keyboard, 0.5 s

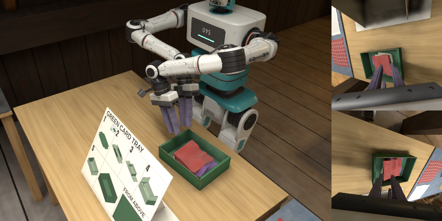R 83 780 969, 5 88 -47, 60 -41 -69, 28. L 32 780 923, 28 91 -30, -60 41 69, 28. Base. Camera 920, 0 59 81, 100 0 0

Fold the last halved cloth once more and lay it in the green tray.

R> a24 r19 w46 i2 j2 z52 L> a8 r21 w10 i2 j2 z36
